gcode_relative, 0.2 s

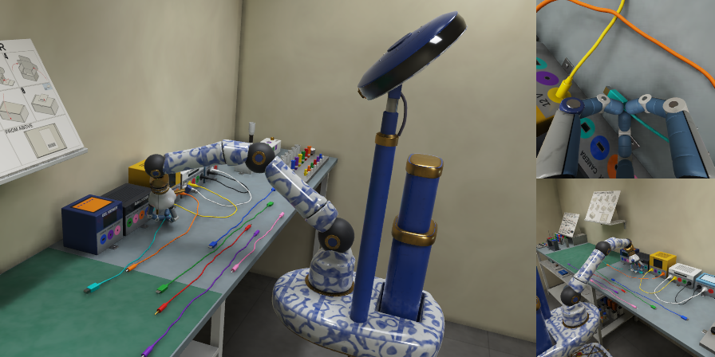R 652 9 820, 9 -42 -90, -19 88 -43, 5, tips 0 -12 131, 9 4 132, -9 4 132. Base. Camera -179 1466 1573, 29 -90 -33, -94 -33 8

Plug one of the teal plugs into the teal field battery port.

G91 G1 X0.1 Y0.3 Z9.4 A0.0 B0.0 C0.0 S0.0
